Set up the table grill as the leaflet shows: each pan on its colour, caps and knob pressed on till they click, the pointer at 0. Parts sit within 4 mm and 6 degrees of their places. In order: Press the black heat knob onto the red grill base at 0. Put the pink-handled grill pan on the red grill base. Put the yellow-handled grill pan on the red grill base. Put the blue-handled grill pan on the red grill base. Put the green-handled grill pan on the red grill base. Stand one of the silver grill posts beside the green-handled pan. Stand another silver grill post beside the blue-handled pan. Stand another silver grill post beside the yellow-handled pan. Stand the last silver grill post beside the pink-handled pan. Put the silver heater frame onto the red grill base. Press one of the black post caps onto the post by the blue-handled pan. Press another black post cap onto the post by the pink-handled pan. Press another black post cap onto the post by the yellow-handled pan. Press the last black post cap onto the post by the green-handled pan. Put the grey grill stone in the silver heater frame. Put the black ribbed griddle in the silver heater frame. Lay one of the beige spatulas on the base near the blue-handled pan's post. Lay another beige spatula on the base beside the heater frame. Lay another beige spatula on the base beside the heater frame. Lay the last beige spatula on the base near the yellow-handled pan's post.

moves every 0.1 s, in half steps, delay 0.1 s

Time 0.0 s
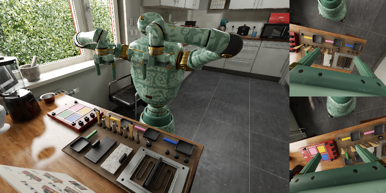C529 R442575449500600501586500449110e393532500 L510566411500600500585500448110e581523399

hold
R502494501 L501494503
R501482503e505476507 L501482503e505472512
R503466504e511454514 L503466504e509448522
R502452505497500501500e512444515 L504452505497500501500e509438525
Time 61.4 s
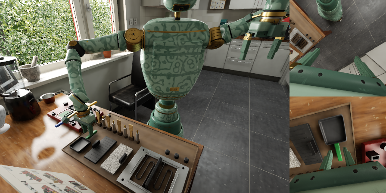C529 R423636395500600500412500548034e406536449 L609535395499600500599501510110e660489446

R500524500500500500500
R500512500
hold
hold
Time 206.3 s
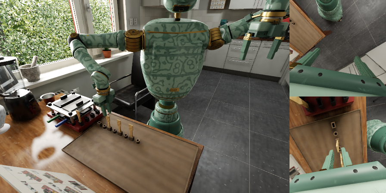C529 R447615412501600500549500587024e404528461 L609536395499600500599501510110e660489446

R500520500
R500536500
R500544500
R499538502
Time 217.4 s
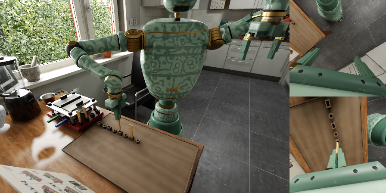C529 R463614403500600500549500587004e408535443 L609536395499600500599501510110e660489446

R441470539
R418482554
R402486568e489464634
R393488575e504466640
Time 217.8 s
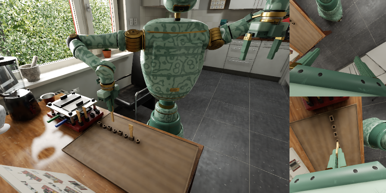C529 R451606410500600500549500587004e404528460 L609536395499600500599501510110e660489446

R391490576e517468637
R392494574e527474622
R402506567502498501500e528488593
R416518558
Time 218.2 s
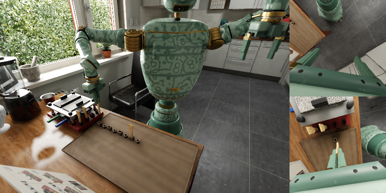C529 R429604426501600500549500587004e407521489 L609535395499600500599501510110e660489446

R440524541
R465524525
R483514511
hold
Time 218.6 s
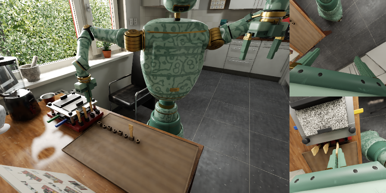C529 R415609435501600501549499587004e410521499 L609535395499600500599501510110e660489446

hold
hold
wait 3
R502502501
R500508500
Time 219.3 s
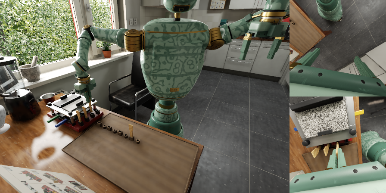C529 R415609435500600501549499587004e410521499 L609535395499600500599501510110e660489446

R500510500
R501510498
R501510498
R500512500
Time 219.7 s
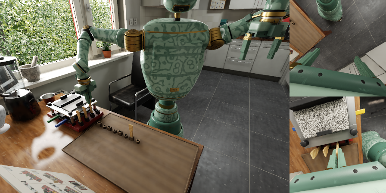C529 R415612435500600501549499587004e410521498 L609535395499600500599501510110e660489446

R499512502
R500510500e499510502
R500510500
R500510500
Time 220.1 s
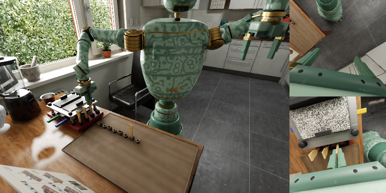C529 R415614435500600501549499587004e409522497 L609535395499600500599501510110e660489446

R500510500
R500512500
R499512502
R499510502
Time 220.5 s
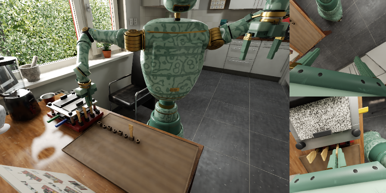C529 R415617435500600501549499587004e409523496 L609536395499600500599501510110e660489446

R502510501
R502510501
R500510500
R500512500
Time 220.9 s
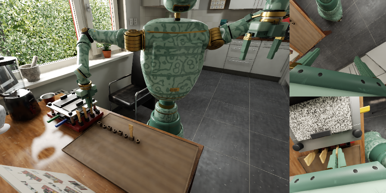C529 R415619435500600501549499587004e408524495 L609535395499600500599501510110e660489446

R500512500
R500500500
hold
hold
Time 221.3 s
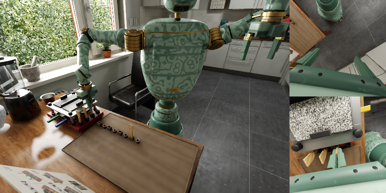C529 R415620435500600500549499587004e408524494 L609536395499600500599501510110e660489446

hold
hold
hold
R499500502500500500514
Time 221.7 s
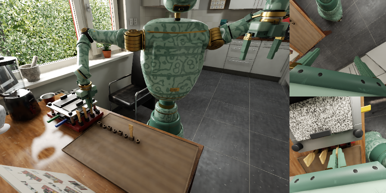C529 R415620435500600500549499587004e408524494 L609535395499600500599501510110e660489446

hold
hold
hold
hold
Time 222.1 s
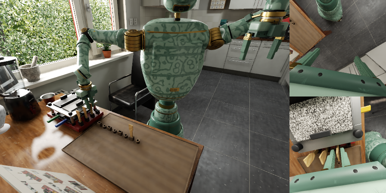C529 R415620435500600500549499587018e408524494 L609535395499600500599501510110e660489446

hold
R502484501
R504466497
R513448493
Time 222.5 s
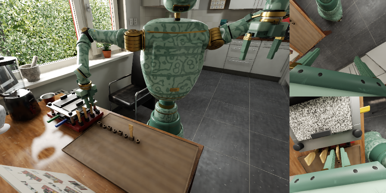C529 R415618435500600501549499587018e408523495 L609535395499600500599501510110e660489446

R523440485500500500506e504486509
R540454476e497492494
R555474463e486500466
R578490450e477508436
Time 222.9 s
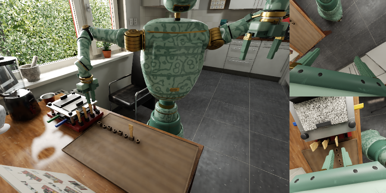C529 R421607431500600500549500587024e409521496 L609535396499600500599501510110e660489446

R593500438e473520409
R605506433499500497500
R608506430
R608506430
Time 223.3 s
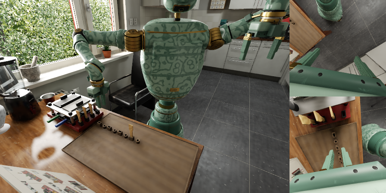C529 R441607418501600500549499587024e404524477 L609535395500600500599500510110e660489446

R608506430
R608508430
R605512433
R595520439498502499500e548530381
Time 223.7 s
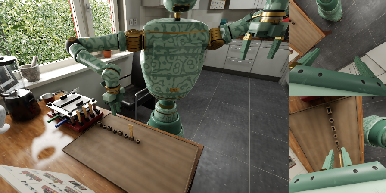C529 R464609403501600501549499587024e406532447 L609535395500600500599500510110e660489446

R580524449
R558520462
R537514476
R517506489
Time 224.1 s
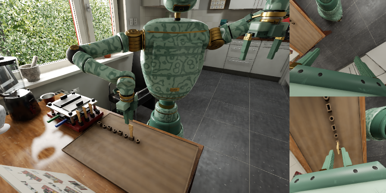C529 R479614393501600500550499587024e416538426 L609536395499600500599501510110e660489446

hold
hold
hold
hold
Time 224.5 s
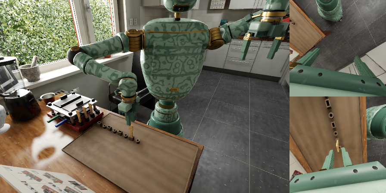C529 R481614393501600500549499587024e418539424 L609535395499600500599501510110e660489446

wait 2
R499510502
R499522502
R499536502
R499546502
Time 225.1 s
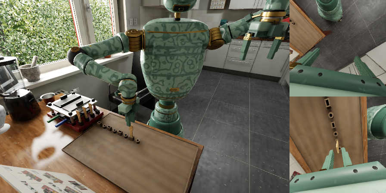C529 R480617393501600500549499587024e418540424 L609535395499600500599501510110e660489446

R499540502
R499528502
R500514500
hold
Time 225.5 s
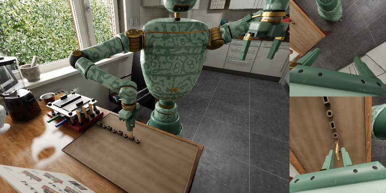C529 R480625393501600500549499587024e419544423 L609536395499600500599501510110e660489446

hold
R499498502500500500476
hold
hold
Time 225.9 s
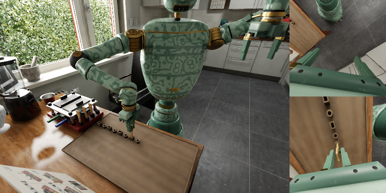C529 R480625393501600500550499587006e419544423 L609535395499600500599501510110e660489446

hold
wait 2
R500484500
R500466500
R499444502
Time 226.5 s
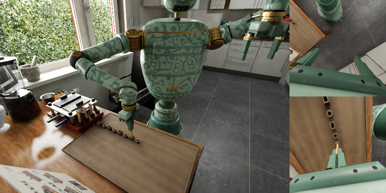C529 R480624393501600500549499587004e419543423 L609536395499600500599501510110e660489446

R495432504
R483436507
R467454512
R442472522
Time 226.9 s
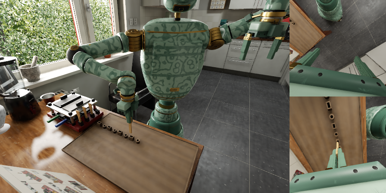C529 R479612393501600500549500587004e416538426 L609536395499600500599501510110e660489446

R419482535
R400488550
R393490559
R394490569
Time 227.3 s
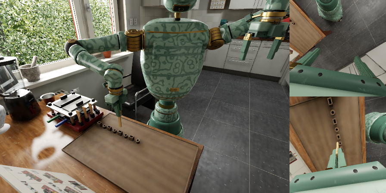C529 R463607400501600500549500587004e407533444 L609536395499600500599501510110e660489446

R398490575e485468638
R402490584e499470646
R410490591e514470642
R418494597502498501500e527468635
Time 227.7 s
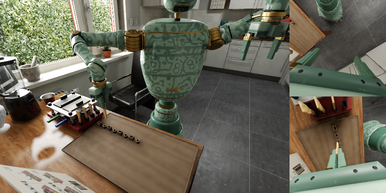C529 R441605416502600499549500587004e404525474 L609536395499600500599501510110e660489446

R424502598e537472625
R436512593e541484607
R451520582e540492584
R469522560e529498553
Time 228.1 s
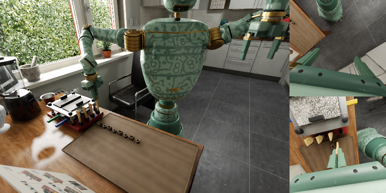C529 R425605436501600499549500587004e411520501 L609535395499600500599501510110e660489446

R482520536e516500531
R492512516e506504510
hold
hold
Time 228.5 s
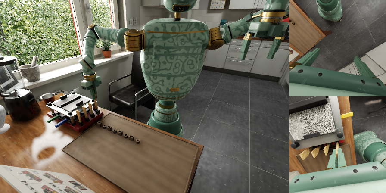C529 R420609445501600500549500587004e415520508 L609535395499600500599501510110e660489446

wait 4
R500502500
R500506500
R501510498
R501512498
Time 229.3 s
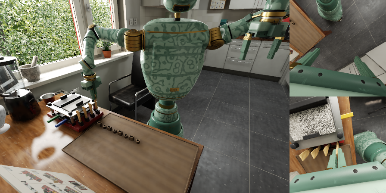C529 R420610445501600500549499587004e415521508 L609535395499600500599501510110e660489446

R500512500
R500510500
R502510501
R502510501
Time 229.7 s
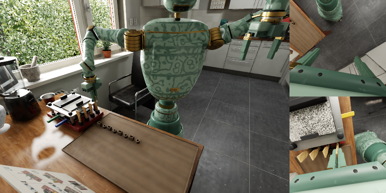C529 R420613444501600500549499587004e414522507 L609535395499600500599501510110e660489446

R500512500
R500512500
R499510502
R499510502
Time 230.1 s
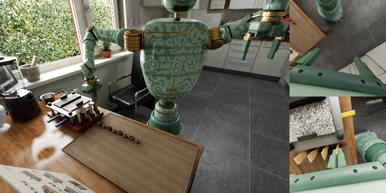C529 R420615444501600500549499587004e414523506 L609535395499600500599501510110e660489446

R500510500e500510504
R500512500
R500510500
R500510500
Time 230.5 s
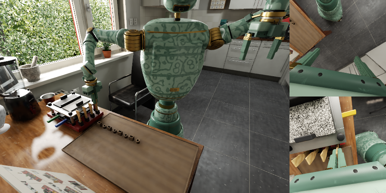C529 R420618445501600500549499587004e413524506 L609536395499600500599501510110e660489446

R500510500
R500512500
R500512500
R500500500
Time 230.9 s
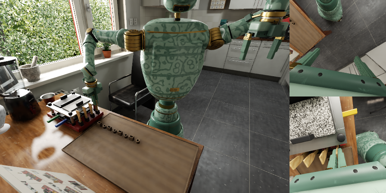C529 R420620444501600500549499587004e413525504 L609535395499600500599501510110e660489446

hold
hold
hold
hold
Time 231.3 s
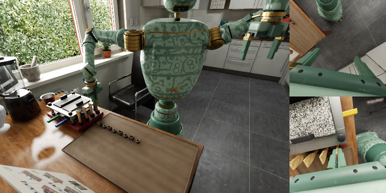C529 R420620444501600500549499587004e413525504 L608536395499600500599501510110e660489446

hold
R499500502500500500514
hold
hold
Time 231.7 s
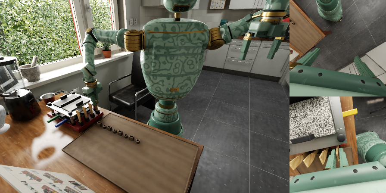C529 R420620444501600500549500587018e413525504 L609535395499600500599501510110e660489446

hold
R500496500
R500486500
R502472501
